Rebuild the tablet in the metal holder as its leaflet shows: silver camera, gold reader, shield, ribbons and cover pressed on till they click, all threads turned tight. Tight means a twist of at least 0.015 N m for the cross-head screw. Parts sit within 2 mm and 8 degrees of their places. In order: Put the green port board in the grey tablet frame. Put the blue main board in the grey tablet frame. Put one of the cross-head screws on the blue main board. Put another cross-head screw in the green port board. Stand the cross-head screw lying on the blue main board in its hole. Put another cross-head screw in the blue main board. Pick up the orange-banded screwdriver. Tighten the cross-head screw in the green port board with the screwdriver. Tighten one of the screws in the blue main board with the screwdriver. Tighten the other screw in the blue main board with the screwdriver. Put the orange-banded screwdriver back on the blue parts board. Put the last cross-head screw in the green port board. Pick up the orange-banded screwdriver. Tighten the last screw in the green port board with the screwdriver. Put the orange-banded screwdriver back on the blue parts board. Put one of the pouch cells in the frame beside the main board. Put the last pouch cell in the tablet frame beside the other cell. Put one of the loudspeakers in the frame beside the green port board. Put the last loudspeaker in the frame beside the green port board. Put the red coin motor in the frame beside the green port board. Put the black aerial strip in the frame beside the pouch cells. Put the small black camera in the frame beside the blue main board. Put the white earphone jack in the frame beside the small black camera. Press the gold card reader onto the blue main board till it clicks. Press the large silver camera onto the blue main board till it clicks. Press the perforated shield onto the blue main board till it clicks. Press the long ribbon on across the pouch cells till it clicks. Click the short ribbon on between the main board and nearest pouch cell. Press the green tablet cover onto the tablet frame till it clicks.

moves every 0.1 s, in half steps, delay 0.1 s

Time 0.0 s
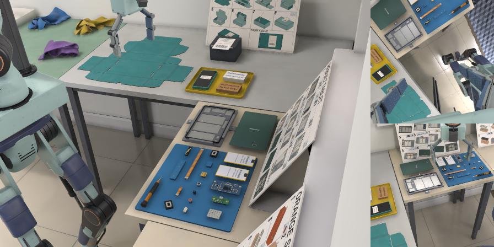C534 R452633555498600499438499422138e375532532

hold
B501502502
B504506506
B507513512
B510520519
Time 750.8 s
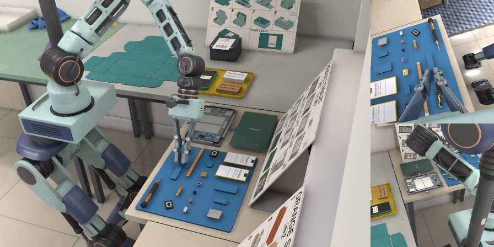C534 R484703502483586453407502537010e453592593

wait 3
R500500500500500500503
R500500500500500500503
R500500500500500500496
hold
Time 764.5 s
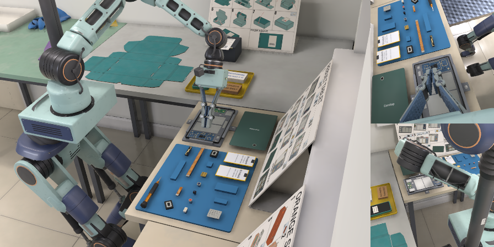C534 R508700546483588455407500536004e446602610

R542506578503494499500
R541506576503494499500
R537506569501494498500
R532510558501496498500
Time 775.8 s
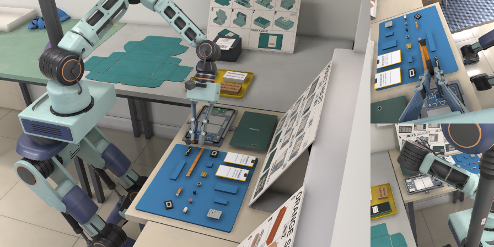C534 R497701522482587453407501537013e450599604

R503492508519500494500
R505492509517500493500
R503494508517500493500
R503496508519500494500
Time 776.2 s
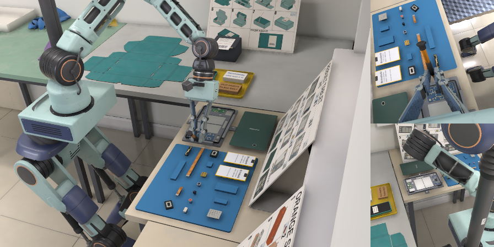C534 R497700523487593464407501537013e449591597

R503496508519500494500
R504494506517500493500
R502494505517500493500
R502496505517500493500
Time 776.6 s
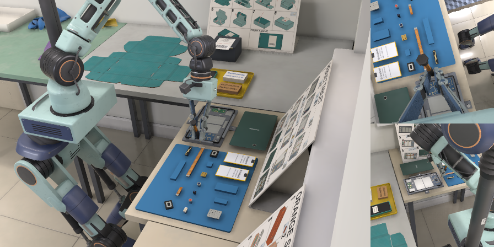C534 R498699525492597477407501537013e447583589

R502496505519500494500
R502496505516500494500
R504498506516500494500
R503498508517500493500e498486468
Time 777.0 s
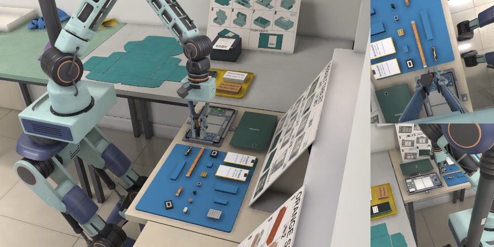C534 R499698526497599489407501537013e447578581

R502498505519500494500
R502498505516500494500
R503498504509500495500
hold
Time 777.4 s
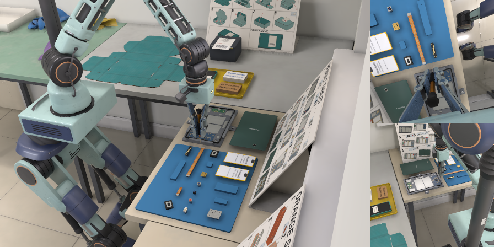C534 R499698527501600500407501537012e446576575

hold
hold
R499494497500500500494
R498490495500500500494
R496484494500500500494
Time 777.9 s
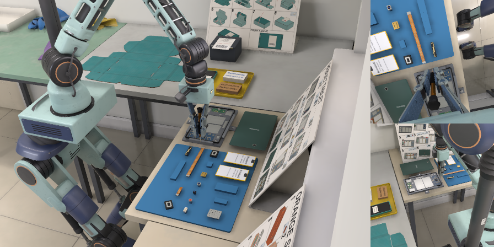C534 R499697527501600500407501537012e445575575

R498480495502492501500
R501486498507454499500
R505496503512414497500
R511500510510396498500
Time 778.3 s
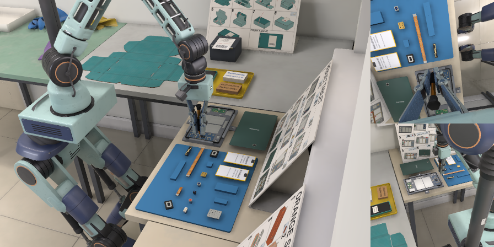C534 R499694526501600503401501514012e444572568

R515498523504390500500e502496477
R521496535500390500500
R523498540500392500500
R525500545500392500500
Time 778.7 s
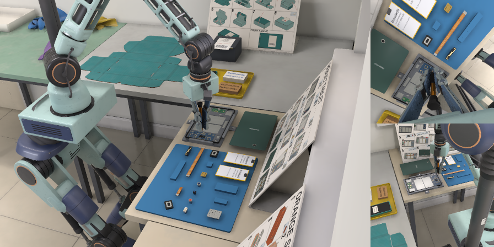C534 R503693532497600505423501436012e444571564

R525500550500394500500
R527500555500394500500e503504508
R528500558500392500500e504506511
R528502560500390500500e505504507
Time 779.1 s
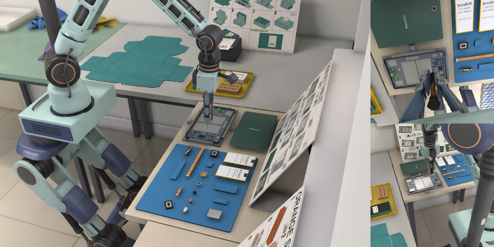C534 R508693543494600501495500400012e445572565

R527502560500392500500e505504504
R525502559500392500500e505504504
R525502559500392500500e504504502
R524502556503392499500e505504498
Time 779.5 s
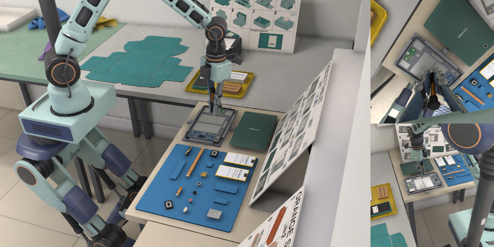C534 R514694556496600495571500429012e446573566

R521504553503390499500
R517504548501390498500
R516502541500392500500
R515502534500392500500
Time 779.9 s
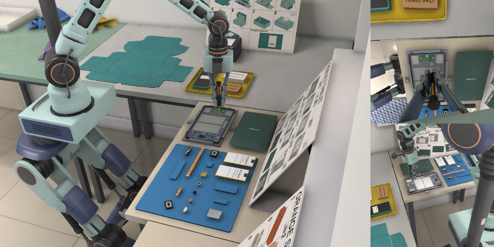C534 R519694567501600493600500505012e447574565

R510504525501392498500
R505504518501392498500
R504502511500400500500e501496474
R501502503500438500500e502498487
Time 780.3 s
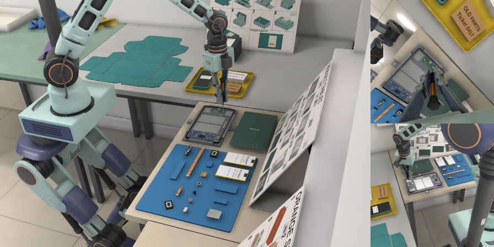C534 R521695572506600495564500577012e448573559

hold
hold
R499500502500500500500
hold
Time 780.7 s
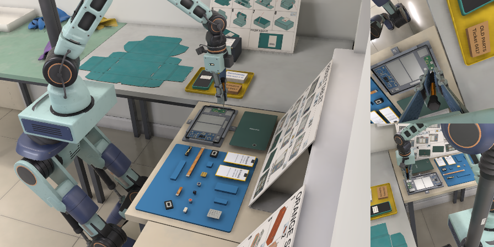C534 R521695573507600496549500587012e448573559

R501504498
R500508496
R500508496
R500508500500508500500
R501506503500546500500
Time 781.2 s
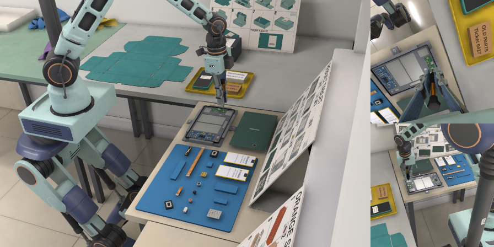C534 R521697572507600496550500587012e449574559

R503506504500588500500
R503508504500606500500
R505508503500608500500
R506508501500610500500
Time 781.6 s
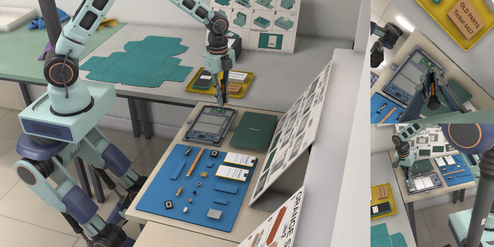C534 R521697573503600493592500539012e450576566

R504508500501610498500
R504508500499612497500e505516536
R505508498499612497500e505518536
R505508498500610500500e507516528
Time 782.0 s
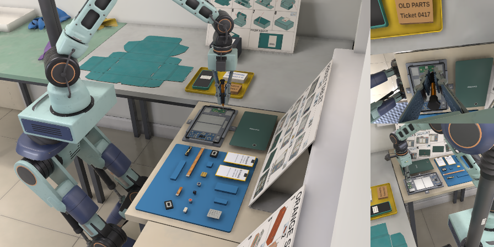C534 R522697573497600494591500458012e451579573

R504508495500610500500e507514523
R504508495498610499500
R502508496496610498500
R500506496498612499500
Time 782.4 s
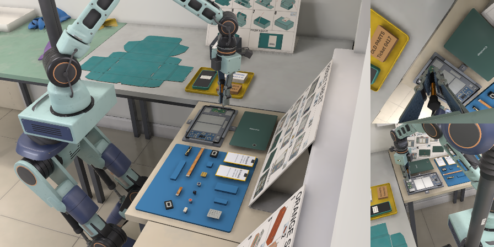C534 R523697572494600499531501405012e452582577

R501508494498612499500
R499508493498610499500e496508527
R497510492497610501500
R497510492496612500500
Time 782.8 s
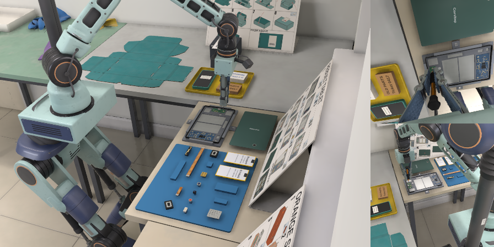C534 R523697571495600505450502413012e451583581

R495510493496610500500
R495510493497612501500
R494508495497612501500e488512539
R495508496496612503500e487516545
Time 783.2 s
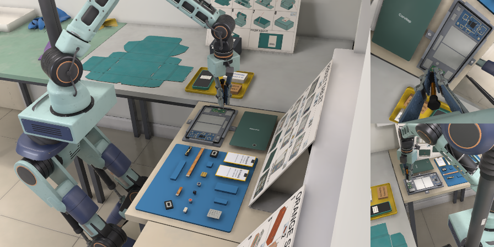C534 R522697571500600508402502479012e448583587

R495508497496610503500e487516545
R495508497497610501500e487516545
R495508497497612501500e486520547
R496508500497610501500e487528549
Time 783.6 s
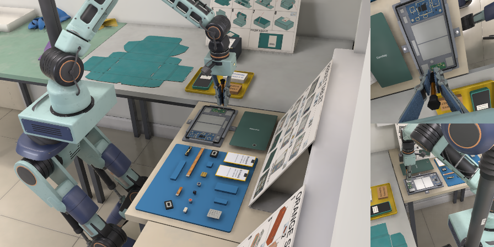C534 R521697571506600506418501558012e445586595

R497508501499602502500e488530548
R498508499497564501500e496522531
R499508497497524501500e500510513
hold
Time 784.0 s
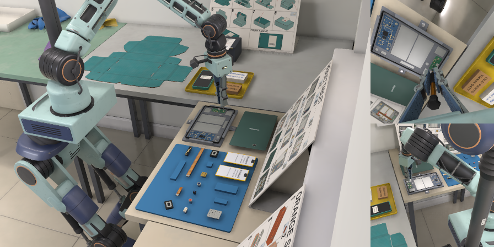C534 R521697571508600502464501593012e443589602

hold
R499500497
R500492500500492500500
R500492500500454500500
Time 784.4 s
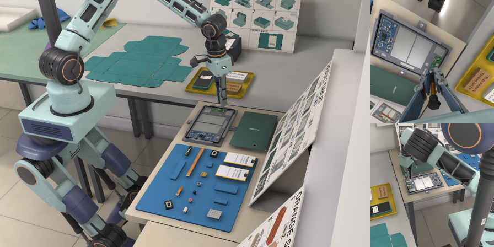C534 R521697571507600502464501593012e443588601

R501496498500414500500
R504498497502396501500e516480457
R504498497502392501500
R505500498500390500500
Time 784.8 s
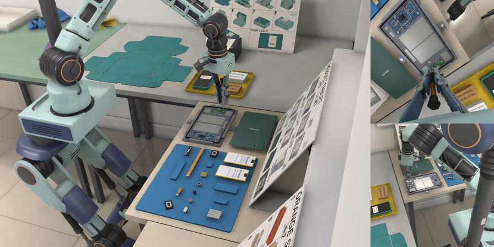C534 R521696571505600506415501553012e446584593

R505500498500390500500
R504500500500390500500
R504500502500392500500e513498473
R504498502500392500500
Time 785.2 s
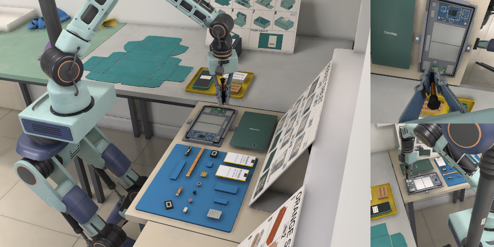C534 R522696571499600507404501473012e449582585

R504500502500392500500
R502500501502392501500
R503500504500390500500e509500482
R502500505500390500500
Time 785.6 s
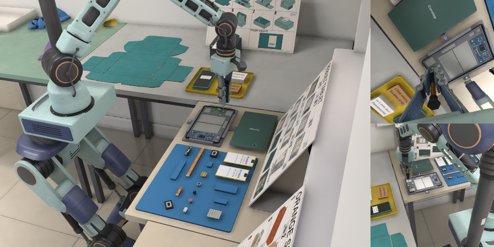C534 R523696571495600504455501411012e451582580

R499500506500392500500
R498500504500390500500
R499500506500390500500
R497502505500390500500e497492488
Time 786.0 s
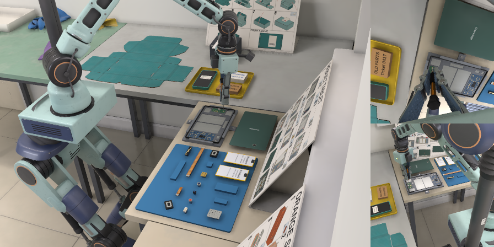C534 R523696572494600498536500407012e451580575

R498500504500392500500
R496500503500392500500
R496500503500392500500
R495500502500390500500
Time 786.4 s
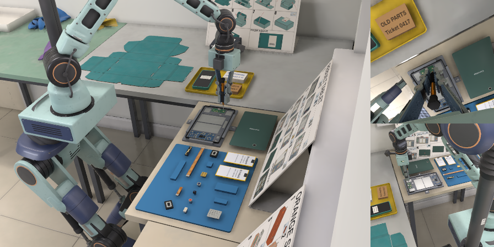C534 R522696573498600494593500464012e450578571

R496498500500392500500
R496500498500390500500e492486471
R498500499500390500500
R496500500500392500500
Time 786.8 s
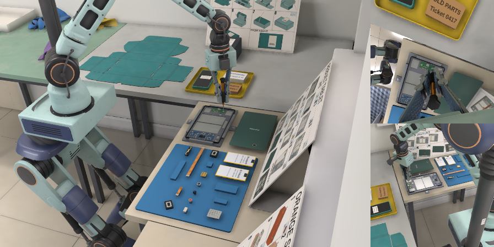C534 R521696573504600494589500545012e449575564

R496498498502400501500
R499498497502438501500
R499500497500478500500
hold
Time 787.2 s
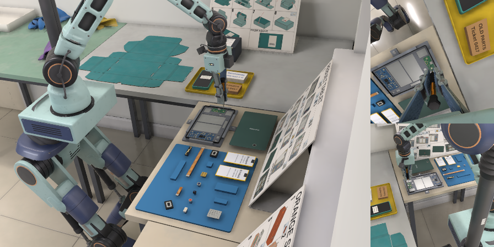C534 R521696572506600497550500587012e448573558

R500500500500500500500
hold
R500502500
R498506499
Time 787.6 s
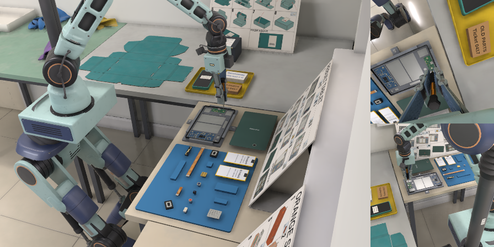C534 R521696572507600497549500587012e448574558

R499508497
R501508498
R501508498500508500500
R502510501500546500500e503506526
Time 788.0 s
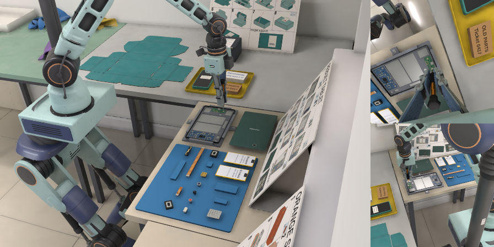C534 R521697572506600497550500587012e449574558

R504510502498588499500
R505512503498606499500
R504512500500610500500
R505512498500612500500
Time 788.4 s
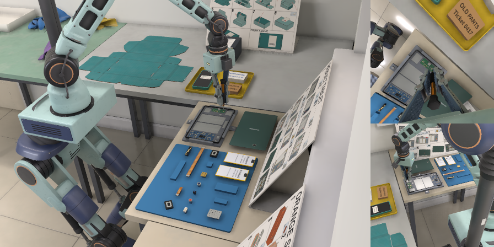C534 R521697573503600494592500540012e450576566

R505512498498612499500
R505512498498610499500e508520537
R504512497498608499500e509520536
R504512495498612499500e509518531
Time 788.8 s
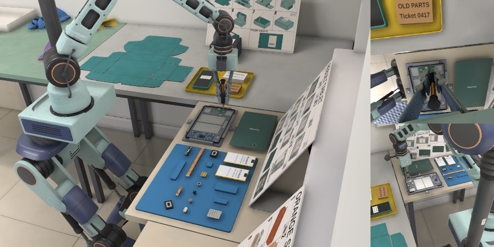C534 R522697573497600494591500459012e451580573

R503512495498612499500
R503512495498610499500
R501512494497610501500
R501512494497610501500
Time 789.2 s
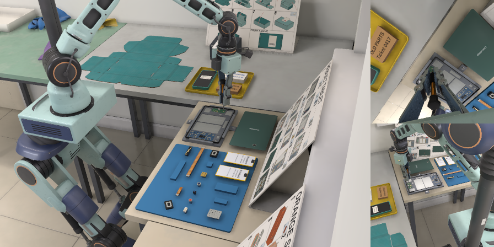C534 R523697572494600499531501405012e453582577

R498512495498612499500e499510524
R496512494498612499500e496510527
R496514494497610501500e496510527
R496514494496610503500e495508529
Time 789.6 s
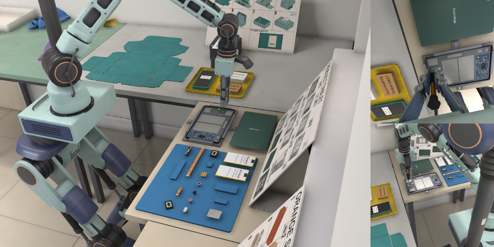C534 R523697571495600505450502413012e452583581

R496514494496610503500e492508530
R494514495497612501500e489508532
R495512496496612500500
R495512497495612502500
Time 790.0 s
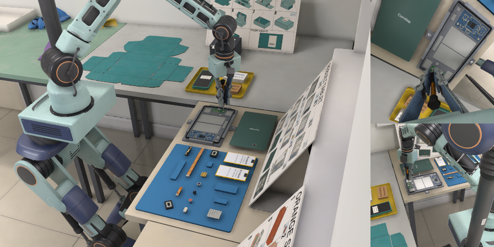C534 R522697570500600509402502479012e449584587

R495512497497610501500
R496512498497610501500
R496512500497612501500e485524553
R497512501497612501500e485532557
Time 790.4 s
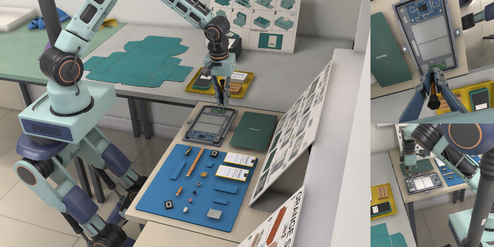C534 R521697571505600507418500557012e445586595

R497512501497604501500
R500512500497564501500
R501512498497524501500
hold
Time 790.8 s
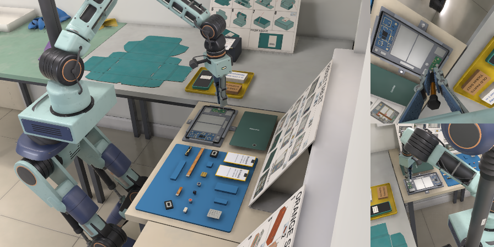C534 R520697571508600503464500593012e443589602

hold
R501502498
R500492500497492501500
R502492501499454502500
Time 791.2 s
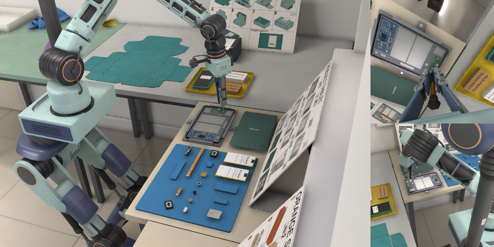C534 R521697571508600502464501593012e442589602

R503496499500414500500
R504498495502394501500e516478457
R504498497502390501500
R505500498500392500500
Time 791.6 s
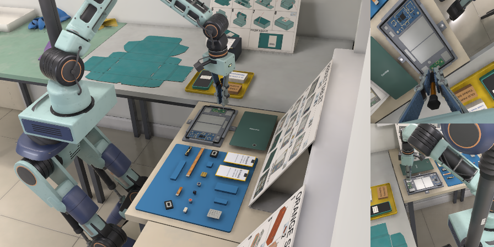C534 R521696571505600506415501553012e446585593

R504500497500392500500
R504498500500390500500e516494468
R504500500500392500500
R504502502500392500500
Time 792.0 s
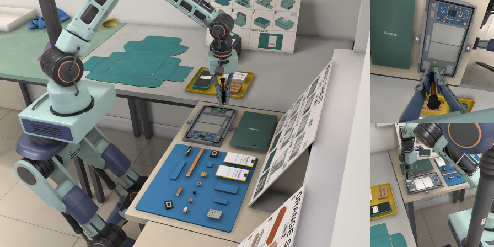C534 R522696570499600506404501473012e449583586

R504500502502390501500
R503498504502392501500e510500480
R503500504500392500500
R502502505500390500500
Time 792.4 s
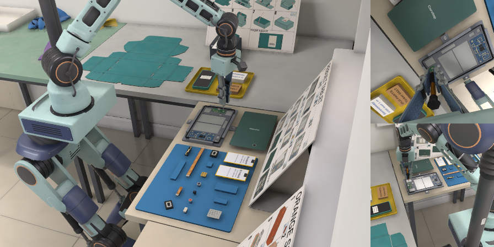C534 R523696571494600504455501411012e451583581

R502500505500390500500
R499500506500392500500
R498500508500392500500e495490487
R497500505500392500500e494490488
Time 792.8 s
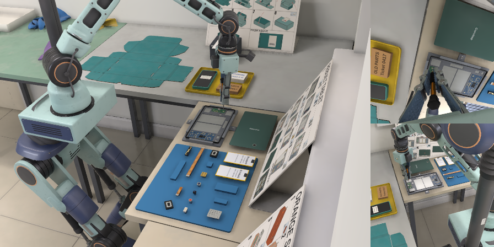C534 R523696572494600498536500407012e452581576

R496500503500390500500
R496500503500390500500
R496500503500392500500
R495500502500392500500
